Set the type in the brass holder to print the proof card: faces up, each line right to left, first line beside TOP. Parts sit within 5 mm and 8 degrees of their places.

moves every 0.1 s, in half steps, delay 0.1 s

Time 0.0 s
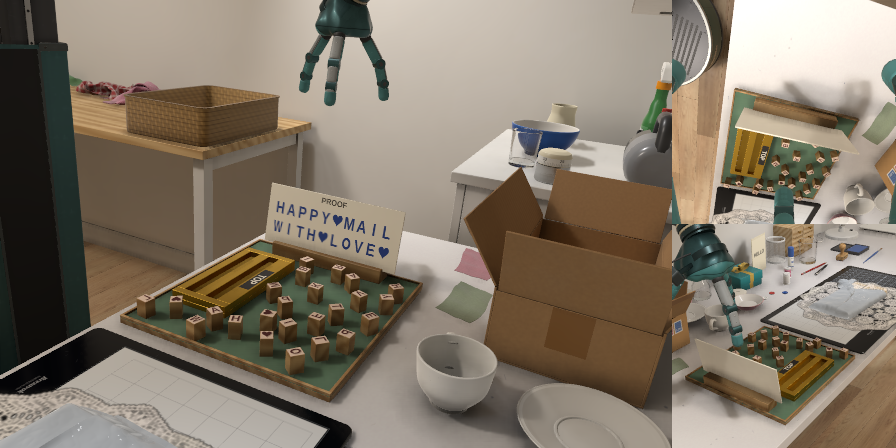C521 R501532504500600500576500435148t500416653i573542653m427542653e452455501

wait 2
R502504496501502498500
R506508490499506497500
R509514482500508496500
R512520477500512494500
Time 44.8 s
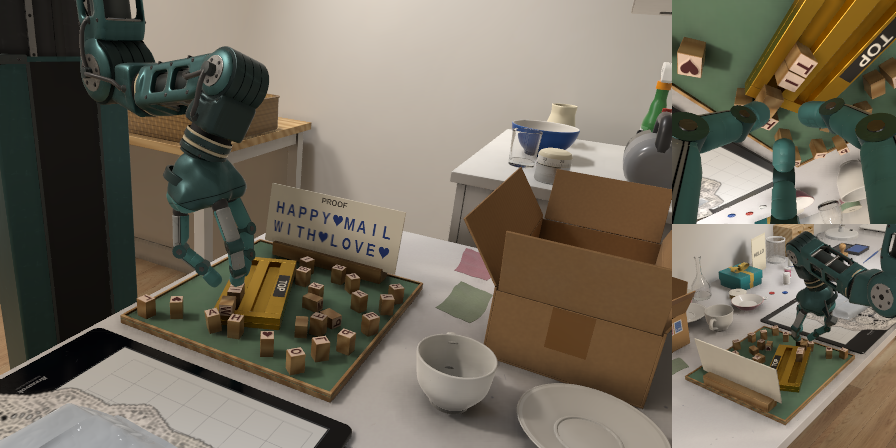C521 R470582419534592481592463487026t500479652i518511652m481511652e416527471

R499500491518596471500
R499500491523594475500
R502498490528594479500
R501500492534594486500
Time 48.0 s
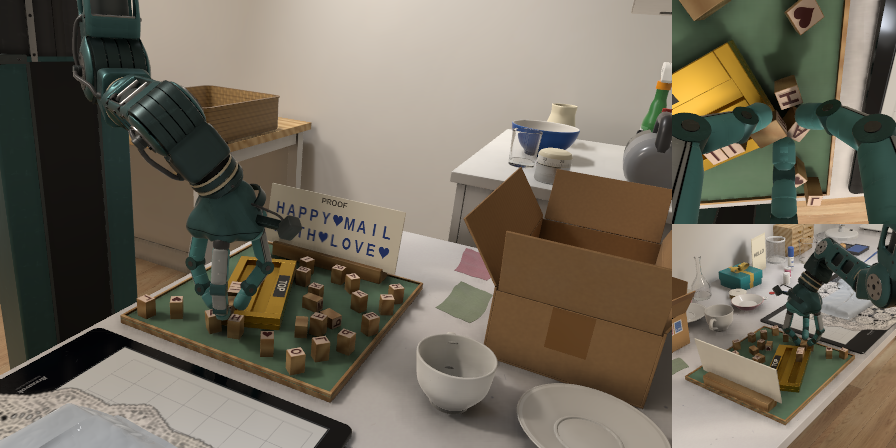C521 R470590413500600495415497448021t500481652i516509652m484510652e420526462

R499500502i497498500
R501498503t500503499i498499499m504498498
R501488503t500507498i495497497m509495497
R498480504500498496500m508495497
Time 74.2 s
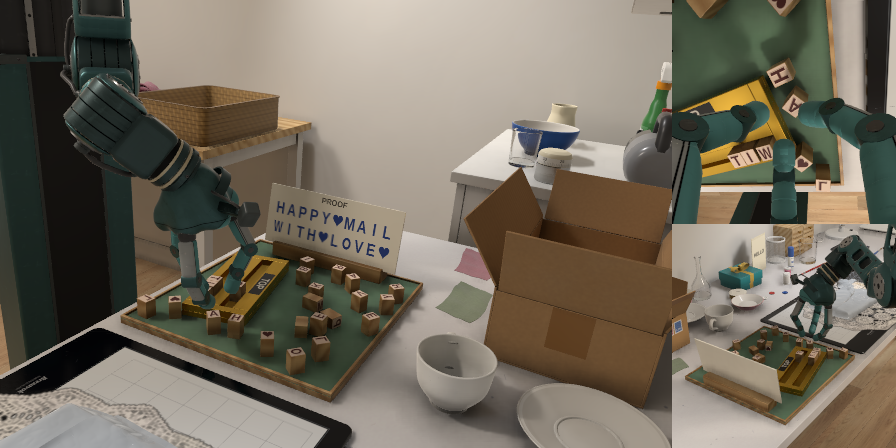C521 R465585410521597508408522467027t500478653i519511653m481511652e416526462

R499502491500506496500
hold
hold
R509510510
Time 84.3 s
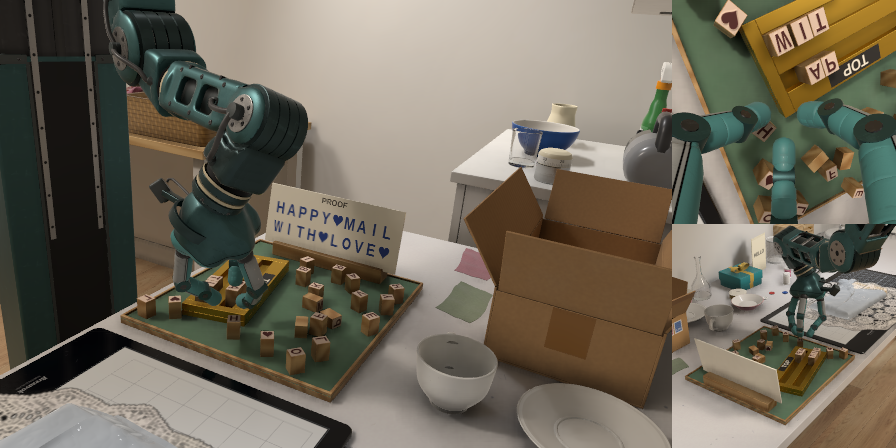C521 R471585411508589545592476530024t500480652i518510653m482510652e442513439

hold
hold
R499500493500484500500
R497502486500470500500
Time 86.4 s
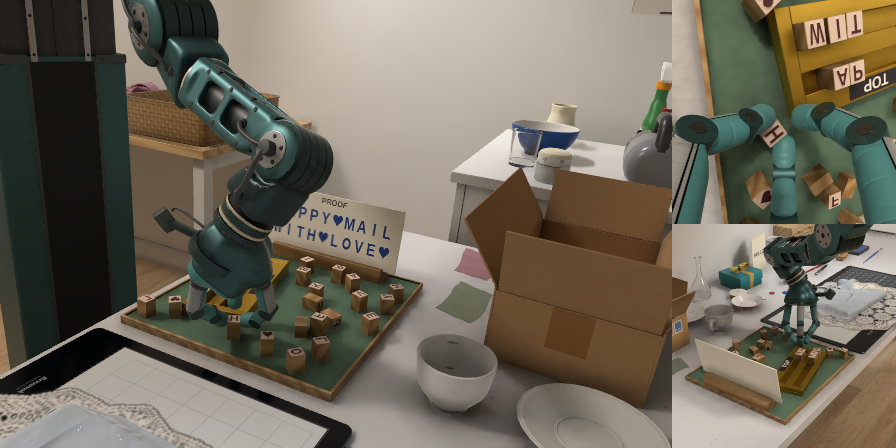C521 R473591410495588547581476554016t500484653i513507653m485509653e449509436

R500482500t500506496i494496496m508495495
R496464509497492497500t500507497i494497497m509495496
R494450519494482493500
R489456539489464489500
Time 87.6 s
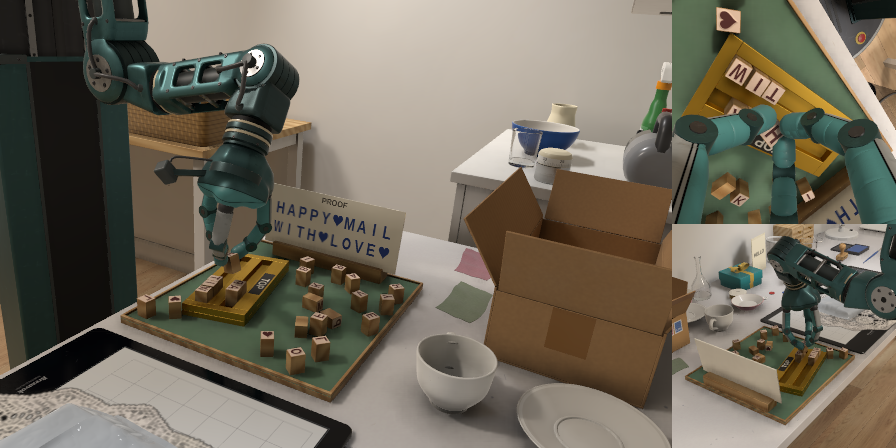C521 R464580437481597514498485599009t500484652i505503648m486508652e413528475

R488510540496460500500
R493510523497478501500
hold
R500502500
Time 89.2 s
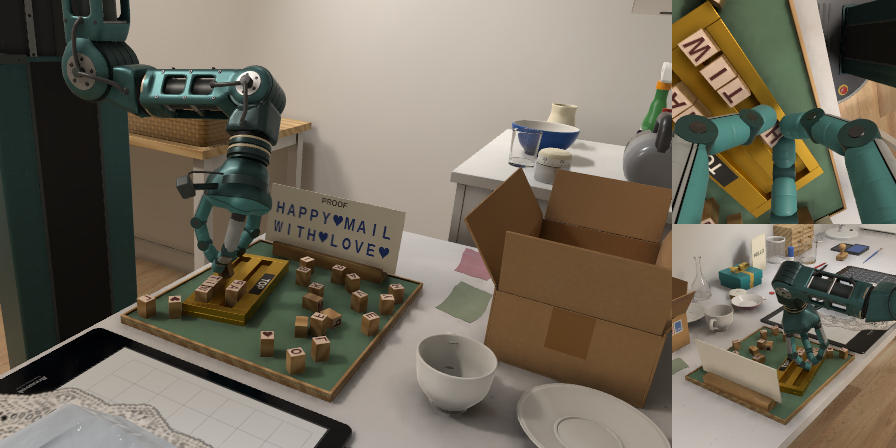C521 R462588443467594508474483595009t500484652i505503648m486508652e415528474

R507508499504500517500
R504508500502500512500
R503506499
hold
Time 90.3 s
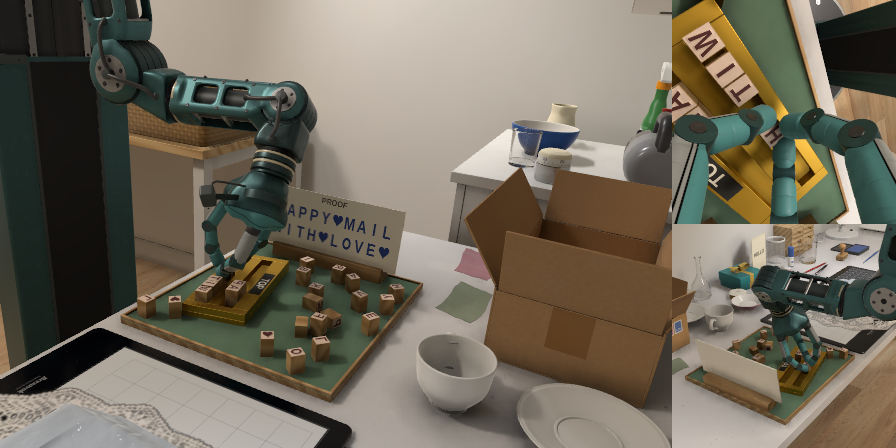C521 R463589442456589510477477595010t500484653i505503648m485509653e422527472

R500502500499502502500t500498500m498501500
R500500500t500498500i503502501m498501500
Rt500497500m498501500
Rt500498500i506503502
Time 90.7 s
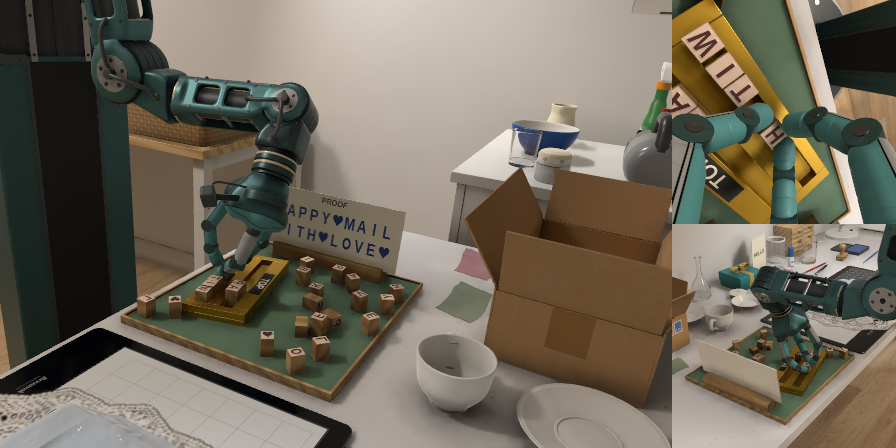C521 R463589442455589510478477595016t500481653i508504648m483510653e422527472

Ri507504503
Ri507504503
Ri506503502
R500494500
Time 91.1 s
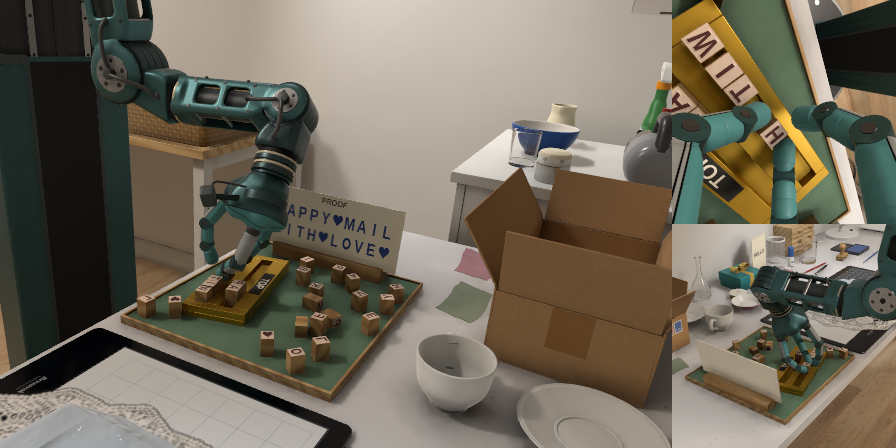C521 R463589442455589510478477595023t500480653i515509652m482510653e422527472

R500488500501498498500
R500478500i502501501
R502474496498504499500t500499500m499500500
R510482480486526497500i502501500
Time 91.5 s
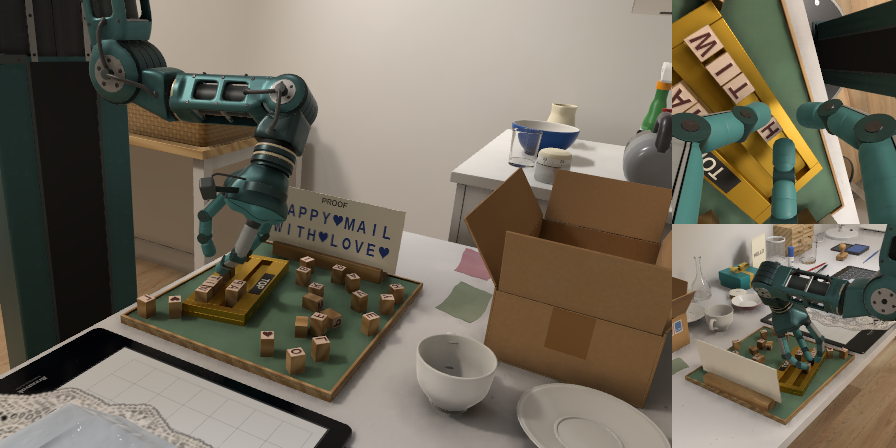C521 R463585442456589510478478595025t500479653i518510652m482511653e421527472

R520492463475548492500t500499500
R527498450470564490500
R531500441468574489500
R531500439468578489500
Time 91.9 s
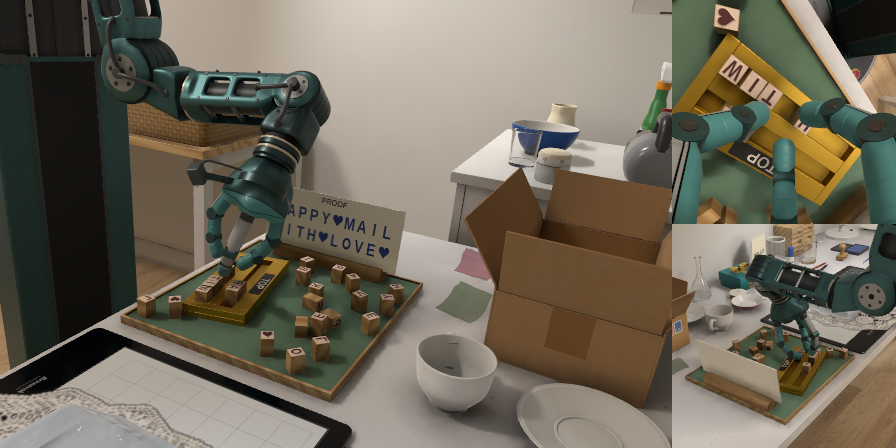C521 R468585432467594509521498598027t500479653i519511652m481511653e430525468

R531498439469580487500
R531498439472582484500
R530500439476582484500
R530500439480582481500
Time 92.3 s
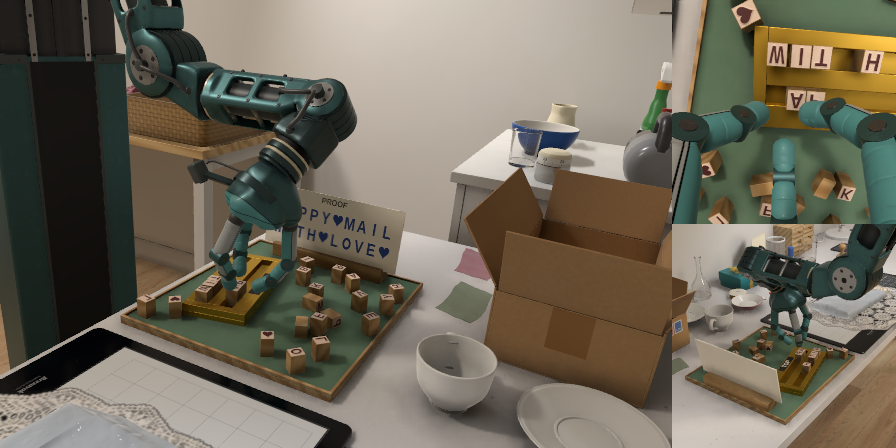C521 R475585419481598505573510568027t500478653i519511652m481511653e441521459

R531498441481582477500
R530498443482580471500
R526500446484576470500
R520506456493558486500
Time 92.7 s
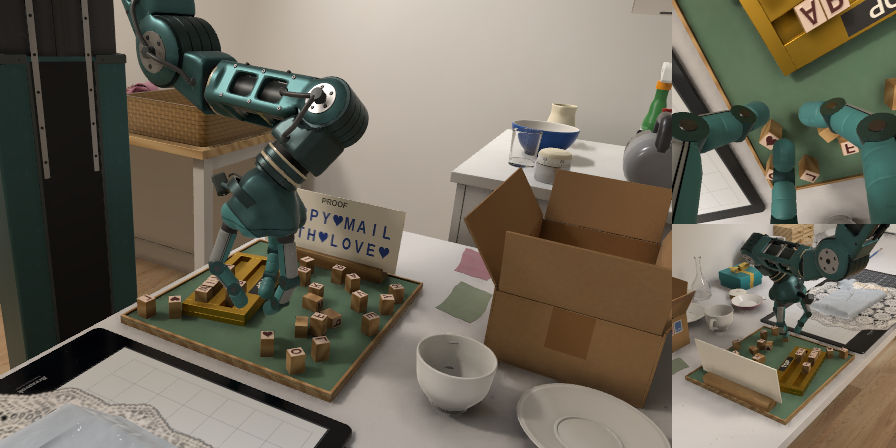C521 R482585407502600497599498514027t500478653i519511652m481511653e446516450

R515510469506538502500
R511506485508518506500
R504502495503506503500
hold
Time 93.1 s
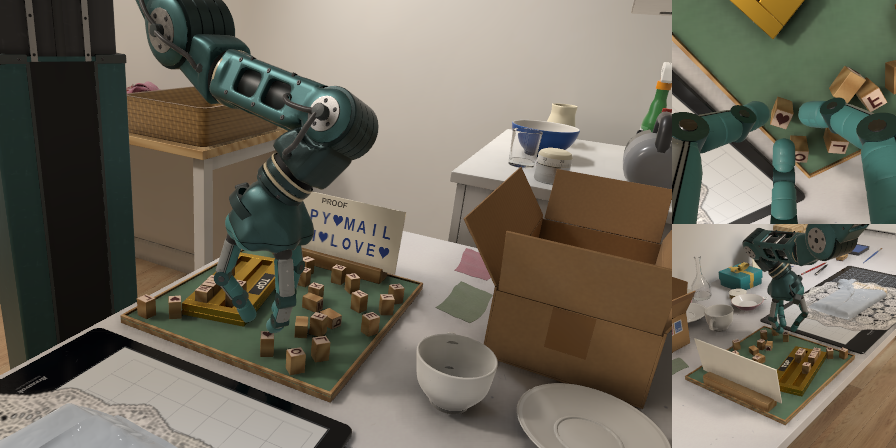C521 R484586402500600500600500496027t500478653i519511652m481511653e453509442

hold
hold
hold
R495510491
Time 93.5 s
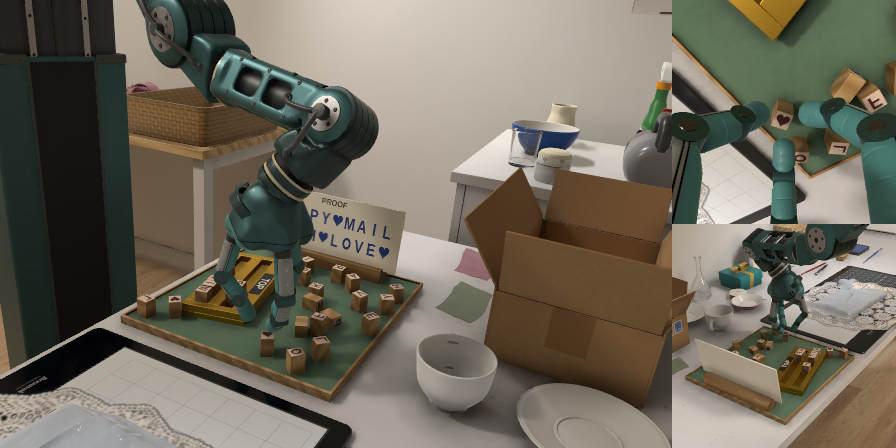C521 R484586403500600500600500496027t500478653i519511652m481511653e453509442

R490520487
R491526490
R495526496t500503500i498499500m503498500
R500518500t500505500i496498500m505497500
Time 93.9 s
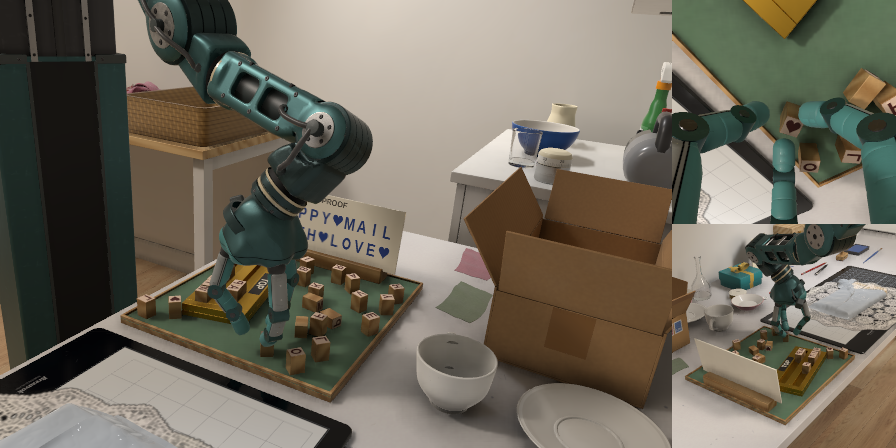C521 R482591401500600500600500496026t500479653i519511652m482511653e454507439

R502510501t500505500
Rt500505500i496498500m504498500
R503500499t500502499i498499499m503498498
R501492498t500504498i494496497m507496496
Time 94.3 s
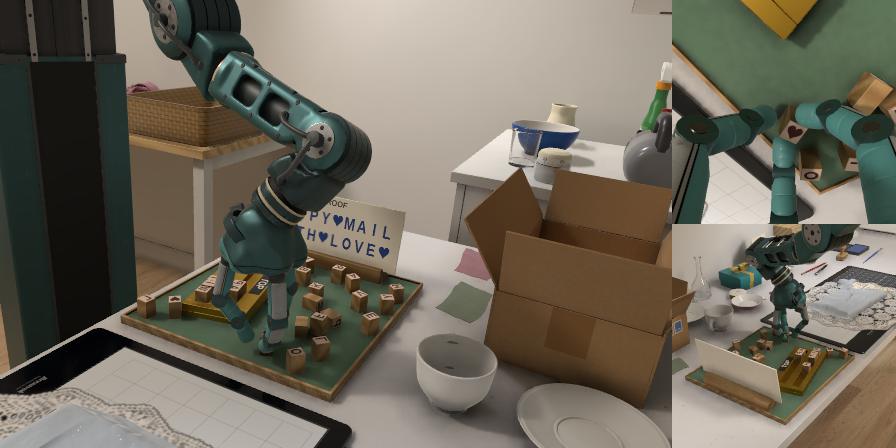C521 R483592401500600500600500496018t500485652i517510653m485509653e455506439

R500482500499500497500t500504497i492495496m509495495
R498474504493502491500
R497470507487504484500
R494468510484508481500
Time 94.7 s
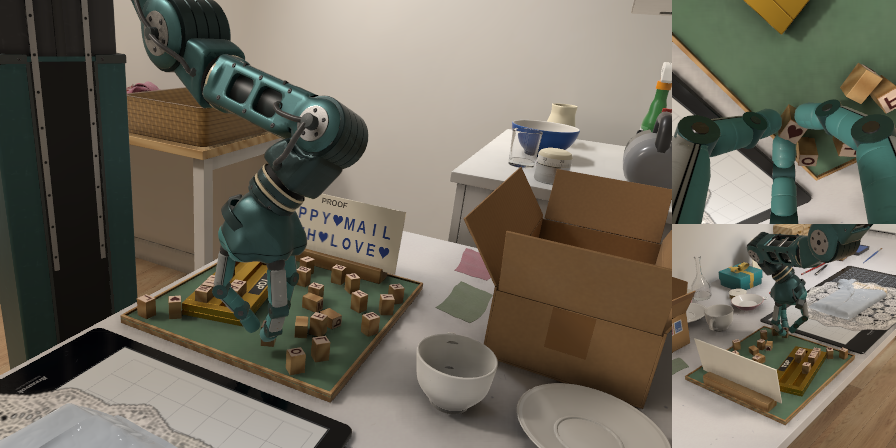C521 R483587401506600495600494495014t500489650i516509652m486508652e448513445

R489472521482520471500
R484478534480532459500
R479482545484544455500
R476488559496558457500
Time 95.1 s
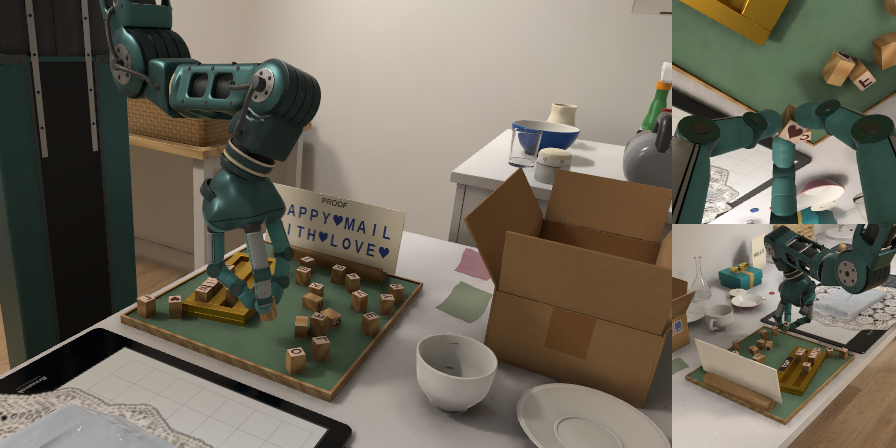C521 R480582407529593478591466476014t500489649i516509652m486508652e430524459

R474494569508566460500
R472498573520570467500
R472500573528570473500
R475502572535570478500
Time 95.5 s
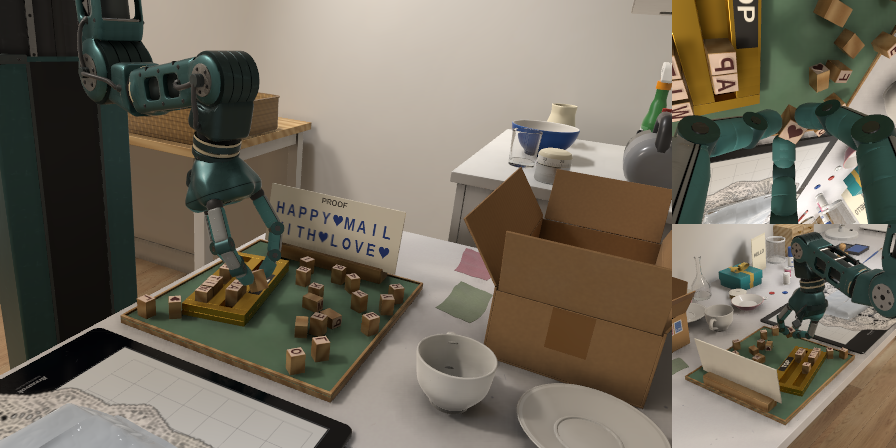C521 R475581423538588471557453433014t500489649i516509652m486508652e415528472

R475500572539570484500
R474500569542570491500
R475500567546570497500
R478500564548570505500
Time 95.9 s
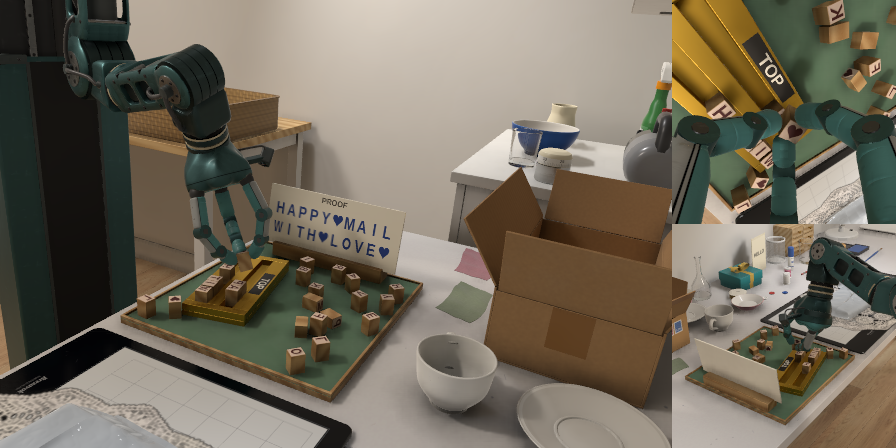C521 R469581438531593480510476403014t500489649i516509652m486508652e407527480

R479500561546566508500
R482506549533552505500
R487510531517534501500
R493508517507516499500
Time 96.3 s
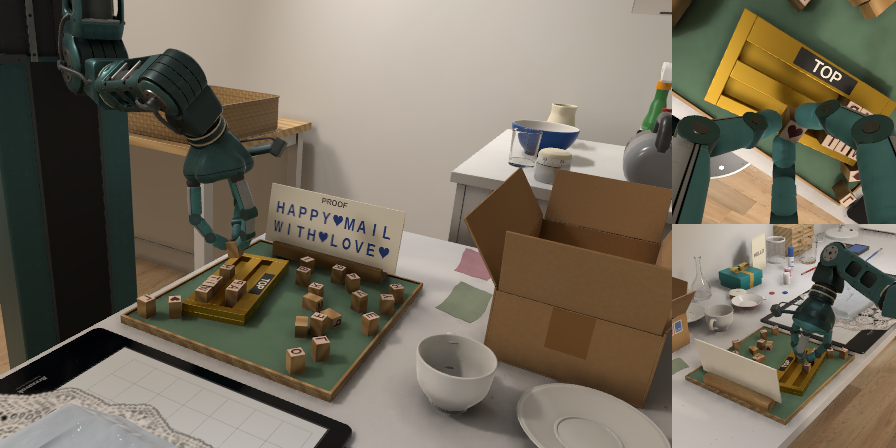C521 R465582449523597493472500404014t500489649i516509652m486508652e403527485

hold
hold
R501500498500500500500
hold
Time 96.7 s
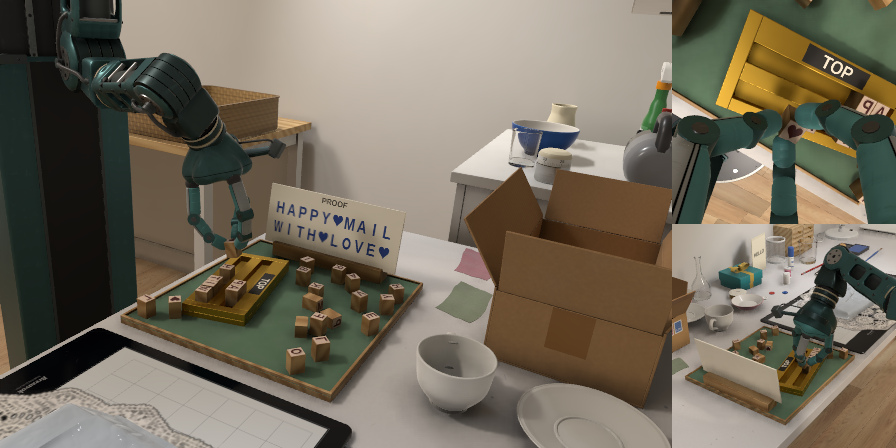C521 R465582450523597493470501405014t500489649i516509652m486508652e402526486

hold
hold
hold
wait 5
R499514497497492501500
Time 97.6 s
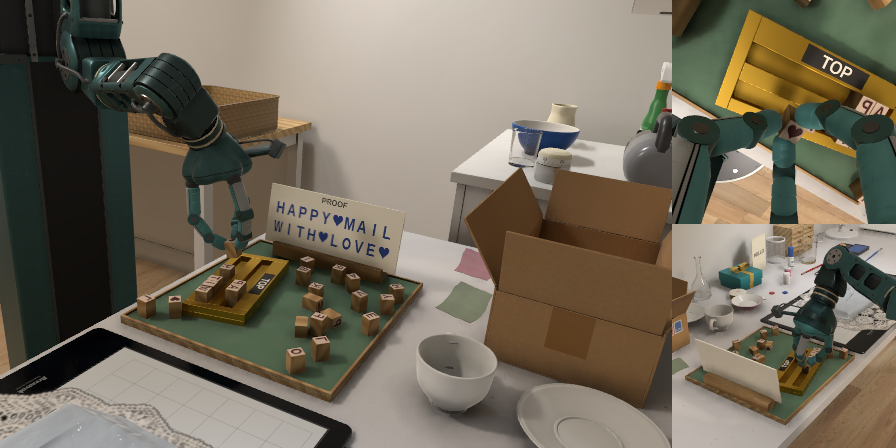C521 R465582450523597493470501405014t500489649i516509652m486508652e402526486

R498528495496484500500
R497528492497488501500
R497520492
R497512497
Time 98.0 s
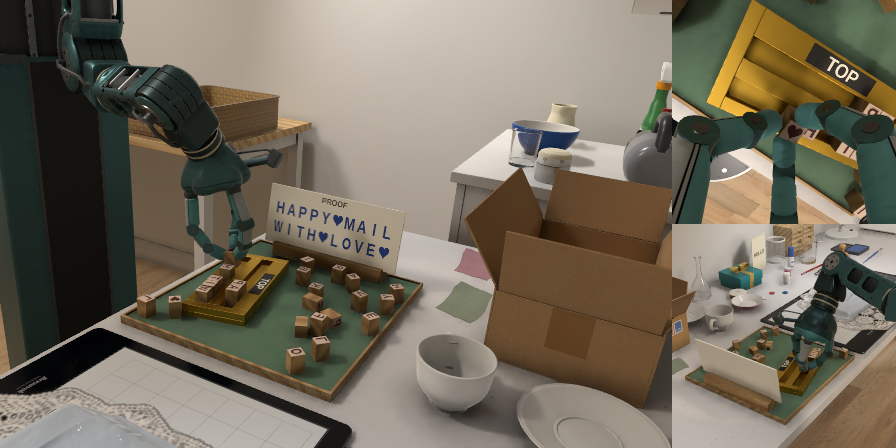C521 R465587448523597493477499403014t500489649i516509652m486508652e404527484

R496506500
hold
R497502501500500504500
R503504499504500517500
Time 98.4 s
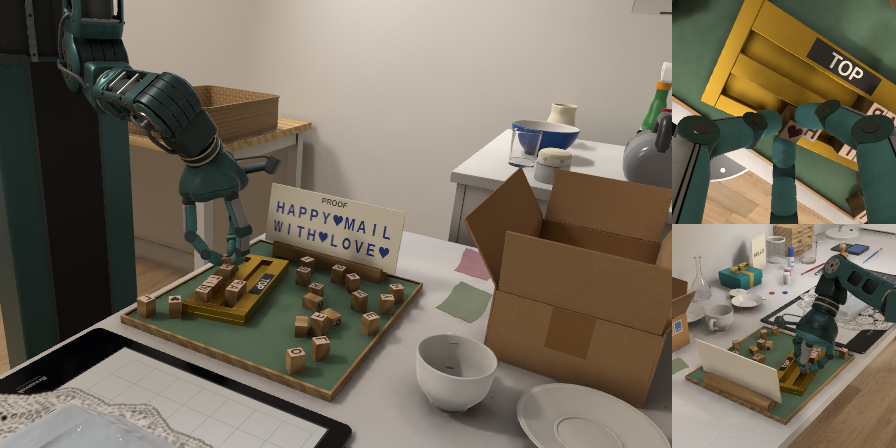C521 R464588448523597493477499403014t500489649i516509652m486508652e404527484

R508506497508500529500
R511504489507500531500
R508502481506500526500
R503500477505500515500
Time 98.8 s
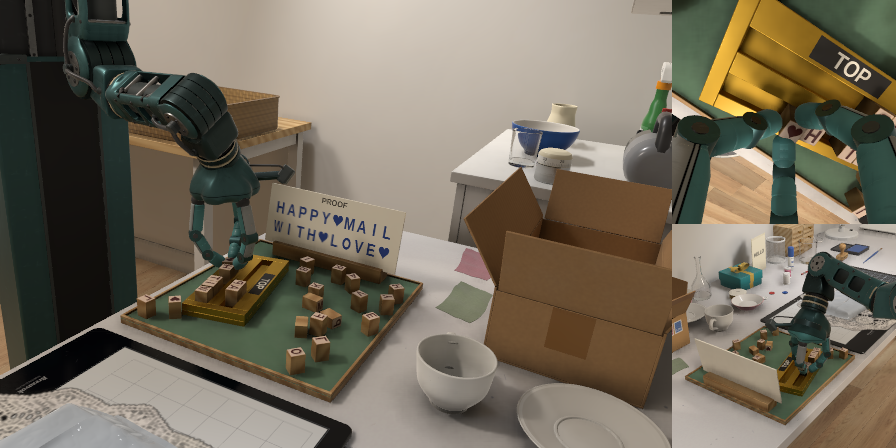C521 R465590447504600497477498403014t500489649i516509652m486508652e412528475

R498500478
R496500479
R495500481
R497500486
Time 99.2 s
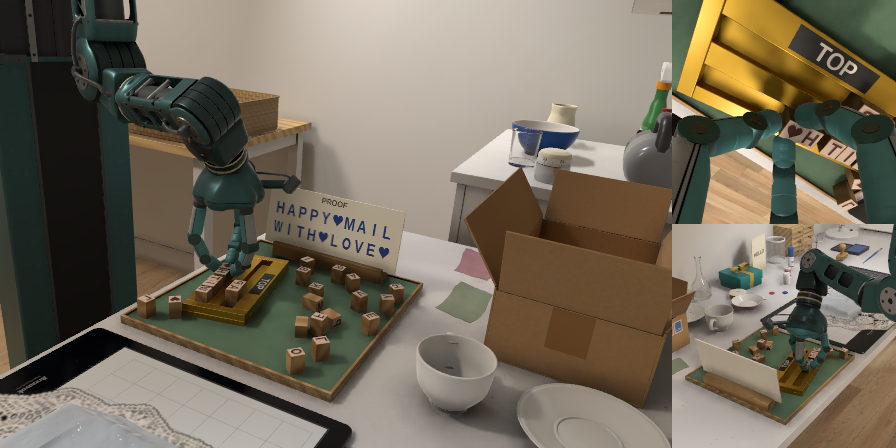C521 R464590442500600499477499403014t500489649i516509652m486508652e414528472

R499500491
hold
hold
hold
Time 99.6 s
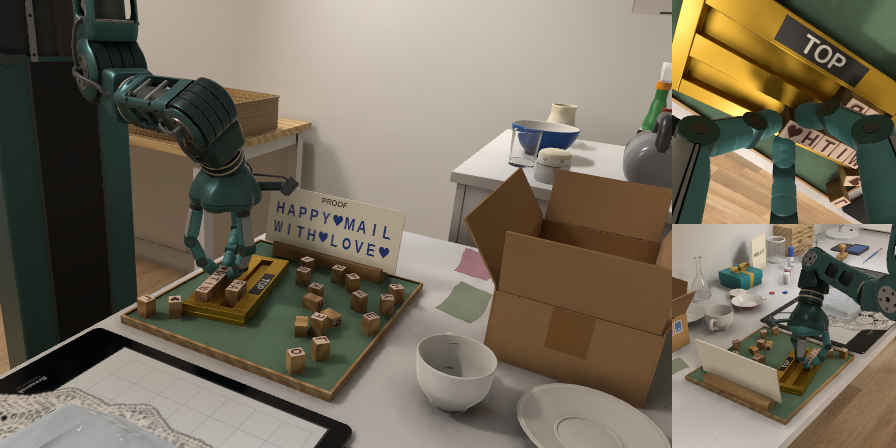C521 R464590441500600499477499403014t500489649i516509652m486508652e415528472

hold
hold
hold
R503500499
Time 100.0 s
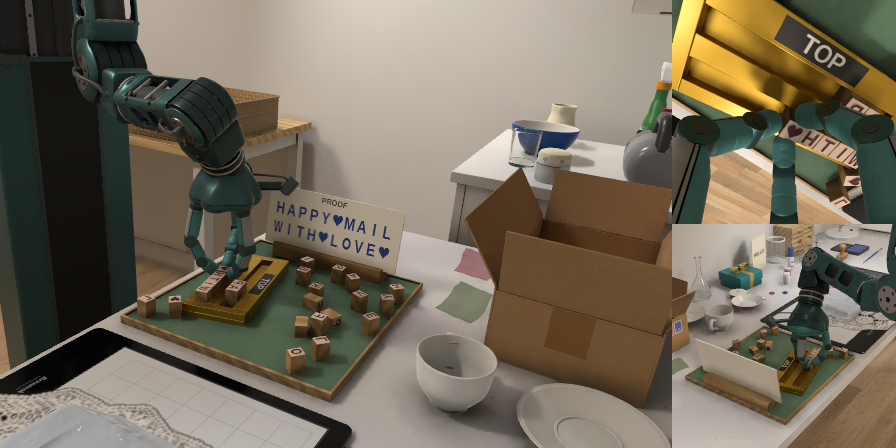C521 R464590441500600499477499403014t500489649i516509652m486508652e415528472

hold
hold
hold
hold
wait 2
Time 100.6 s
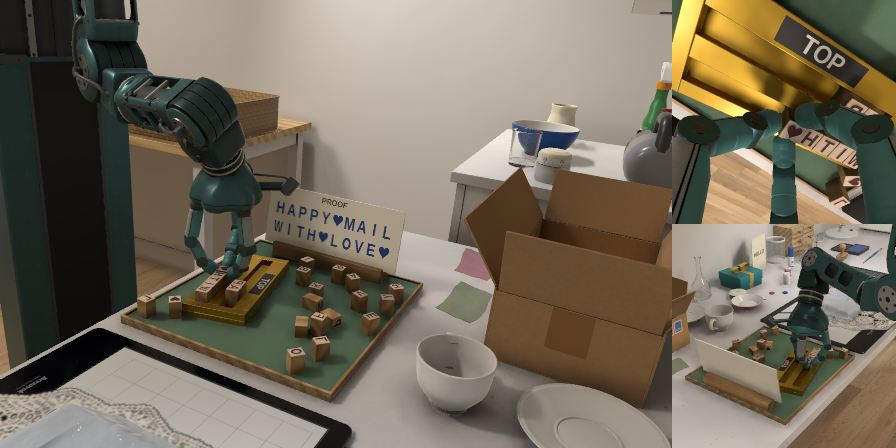C521 R464590441500600499477499403014t500489649i516509652m486508652e415527472

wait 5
Rt500498501i494496497m506497497
Rt500495502i498499499m501499499
R500500500500502500500t500491503i501501500m497502500
Rt500492502i502501500m497502500
Rm497502500
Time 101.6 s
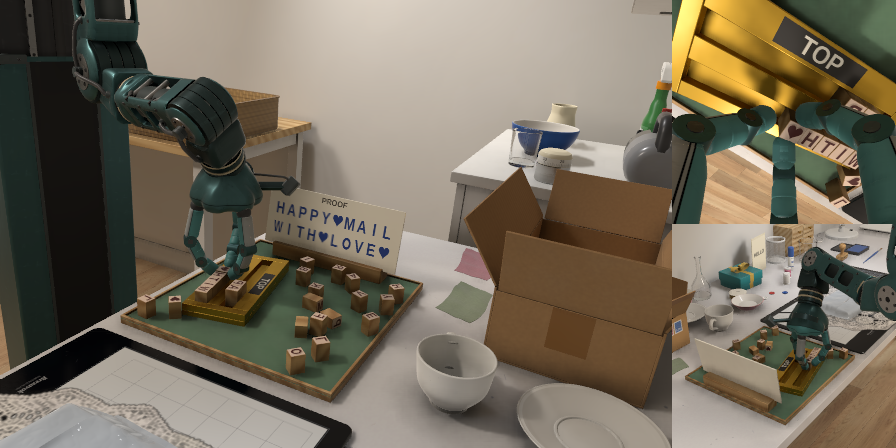C521 R464590441500600499477499403022t500481652i517510652m483510652e415527472

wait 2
R500500500
hold
Rm501500500
R500494500498500499500
R497486501496498498500t500499500i501501500m499500500
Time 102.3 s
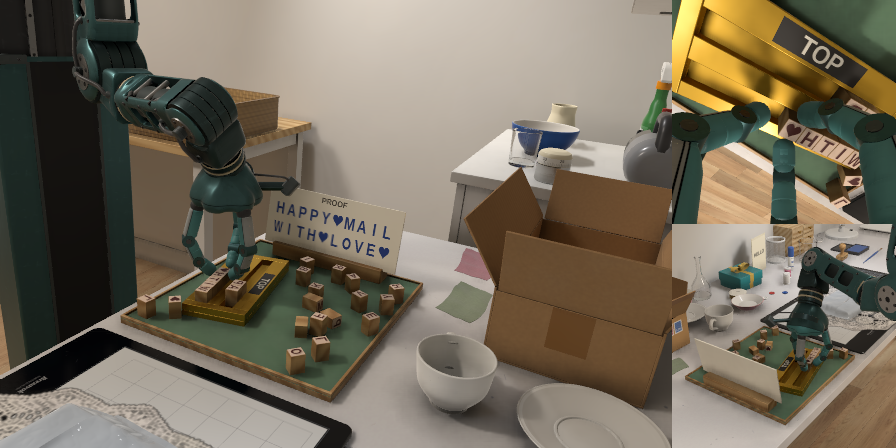C521 R464589441500600499477499403025t500479652i518510652m482511652e415528472

R497478501493500495500
R500474500491498490500
R512482487484482487500
R524494473476464486500
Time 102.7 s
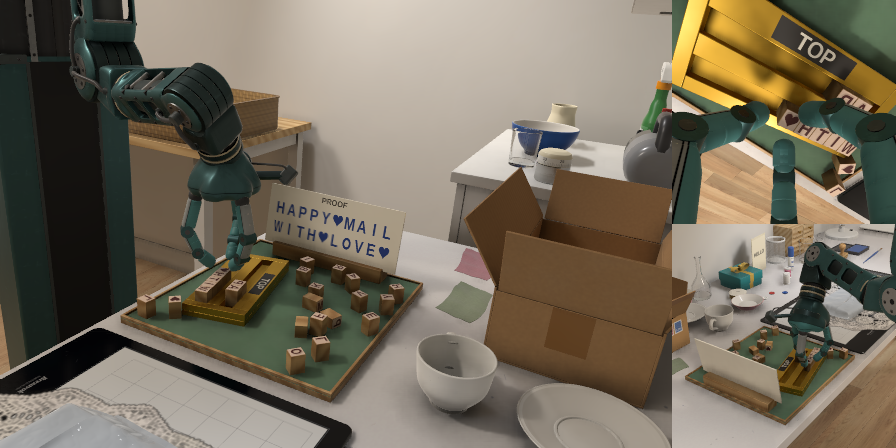C521 R465585440505600493479494402027t500478652i519511652m481511652e412528475

R536500461470450488500
R543500453469440492500
R547500450468436498500
R547502448469436502500
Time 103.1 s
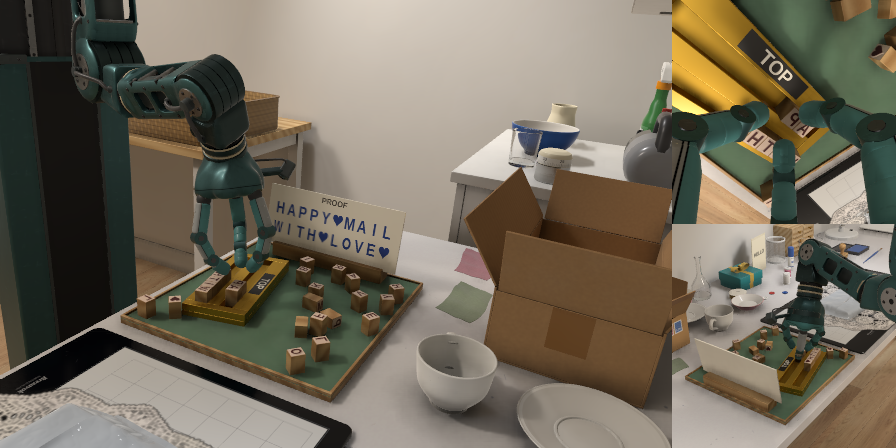C521 R473585431519595477516473405027t500478652i519511652m481511652e416527471

R547500448471436508500
R548500446473436513500
R550500447475436518500
R550500447478438523500
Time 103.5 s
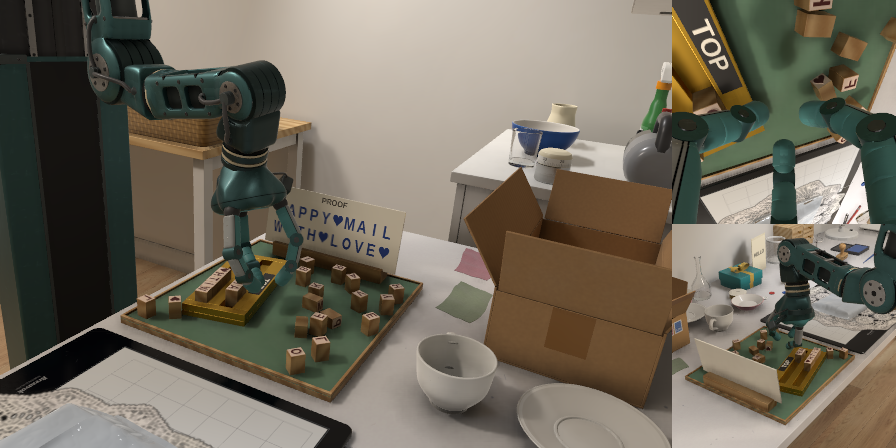C521 R483585419526591468559459430027t500478652i519511652m481511652e427525464

R550498447480438528500
R550498447483438532500
R549500449480438528500
R547500450476440522500
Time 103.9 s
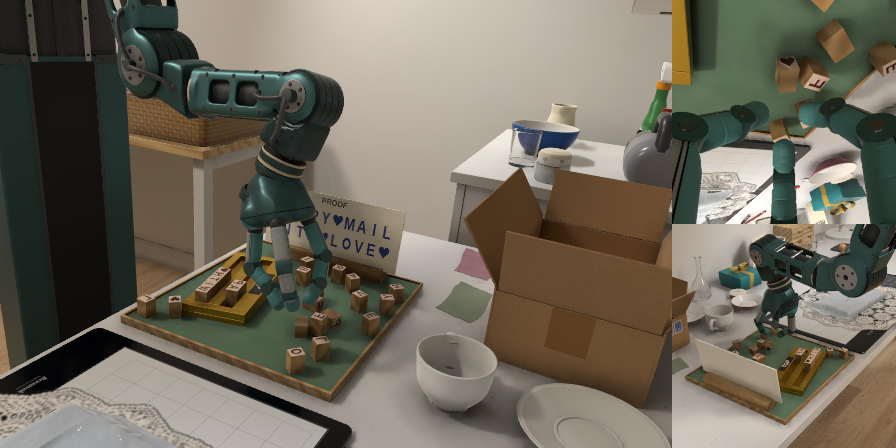C521 R494585407523591466590467471027t500478652i519511652m481511652e442520456

R538502459476450516500
R527502470480464511500
R513502484489480506500
R505500493
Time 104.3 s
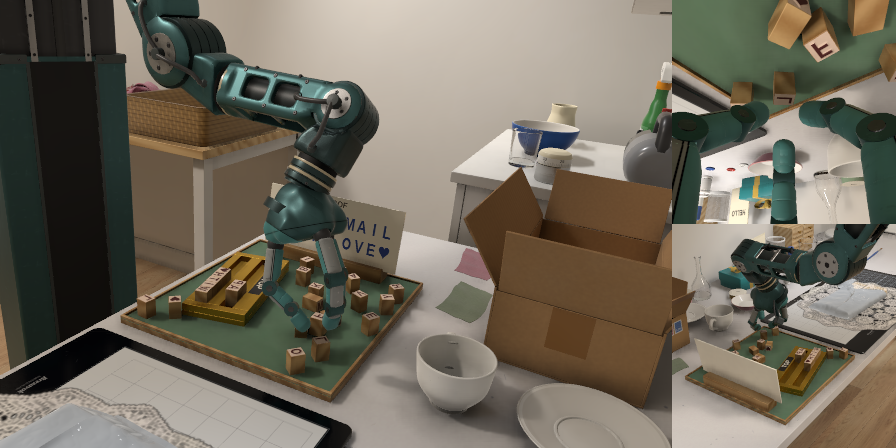C521 R501585399524589461597477507027t500478652i519511652m481511652e448517455

hold
hold
hold
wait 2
R497500501
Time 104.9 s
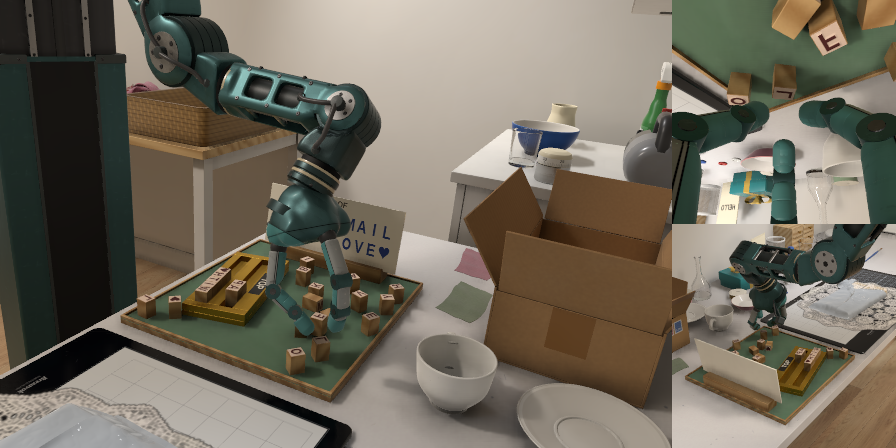C521 R502585399525588460597477508027t500478652i519511652m481511652e448517455

hold
hold
hold
R500512500
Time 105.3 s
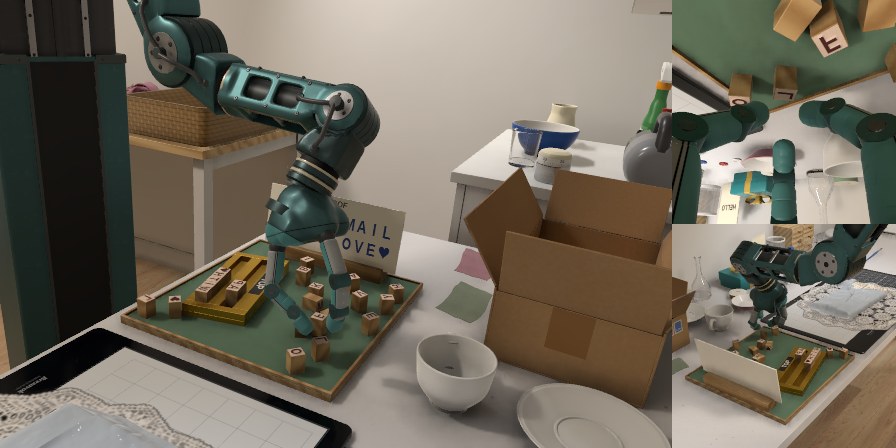C521 R501585399525588460597477508027t500478652i519511652m481511652e448517455

R500524500
R500528500
R500524500t500503500i498499500m502499500
R500516500t500505500i496498500m504498500
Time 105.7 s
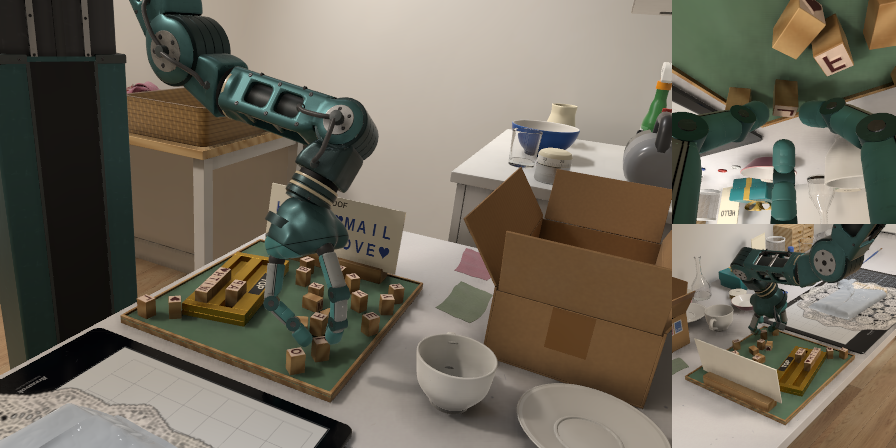C521 R501590399525588460597477508026t500479652i519511652m481511652e449516454

Rt500505500i496498500
Rt500505500i496497500m504498500
R499500502t500499500i500500499m504498500
R499492502t500503498i495497497m503498498
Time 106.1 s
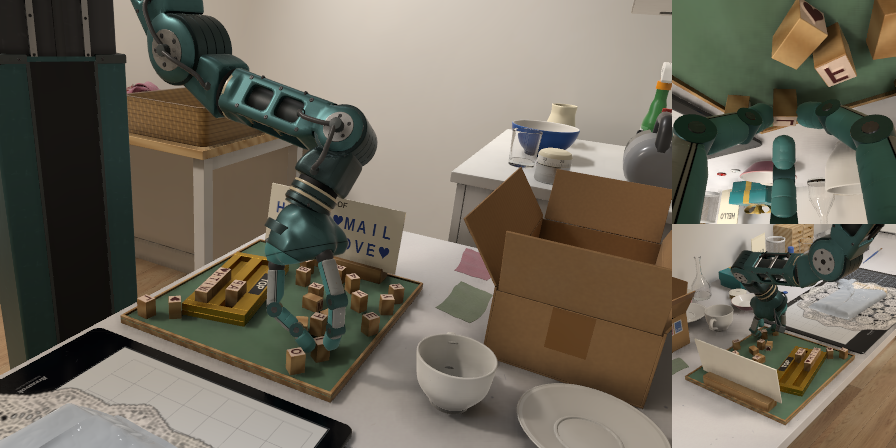C521 R501591399525588460597477508019t500482653i517510653m486508652e449516454

R499480502501502498500t500507496i491495495m506497496
R496462505507512494500
R488450513513526488500
R480462522525548480500
